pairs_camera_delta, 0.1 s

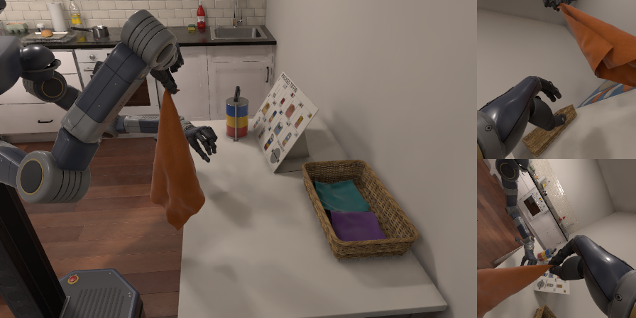R -159 -171 769, 20 50 84, -36 -76 54, 0, tips 14 38 126, 24 47 125, 8 49 126, -10 43 56, -22 42 51. L -98 -14 1091, 54 79 -28, -33 50 80, 35, tips 15 -22 124, 24 -72 125, 6 -72 125, -10 -40 66, -21 -39 59. Base. Camera 1604, 0 -83 -55

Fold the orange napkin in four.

R: position x=+3 y=-1 z=-1 rotation rx=-0.1 ry=-4.1 rz=-0.2 thumb thumb_x=+3 thumb_y=+26 thumb_z=-11 index index_x=-3 index_y=-8 index_z=-3 middle middle_x=-4 middle_y=-12 middle_z=-7 ring ring_x=+0 ring_y=+0 ring_z=+0 little little_x=+1 little_y=-1 little_z=+0 | L: position x=+0 y=+0 z=+0 grip=+1 thumb thumb_x=+0 thumb_y=+0 thumb_z=+0 index index_x=+0 index_y=+1 index_z=+0 middle middle_x=+0 middle_y=+1 middle_z=+0 little little_x=+0 little_y=+0 little_z=+0 | base forward=+0 left=+0 turn_left=+0.0
